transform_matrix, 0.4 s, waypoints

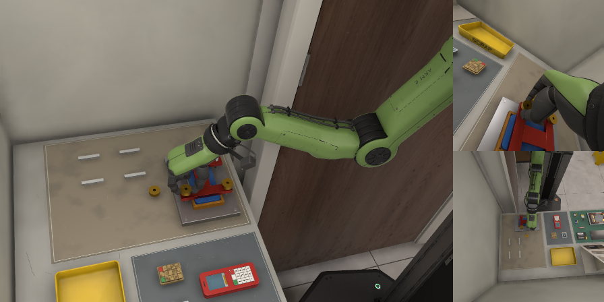R 605 -136 882, 0 -1 -100, 100 6 0, 11, tips 15 28 124, 15 63 126, 6 45 63, -10 43 56. Base. Camera 670 477 1706, -15 -65 -74, -99 10 11
matrix: -0.061 0.998 -0.001 0.605 0.998 0.061 -0.005 -0.136 -0.005 -0.002 -1.000 0.882; gripper: 0.011; thumb: 0.015 0.028 0.124; index: 0.015 0.063 0.126; middle: 0.006 0.045 0.063; ring: -0.010 0.043 0.056
base: 0.000 0.000 0.000

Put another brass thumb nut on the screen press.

matrix: 0.191 0.981 0.034 0.605 0.967 -0.194 0.164 -0.138 0.168 0.001 -0.986 0.881; gripper: 0.000; thumb: 0.017 0.036 0.122; index: 0.016 0.054 0.124; middle: 0.006 0.044 0.064
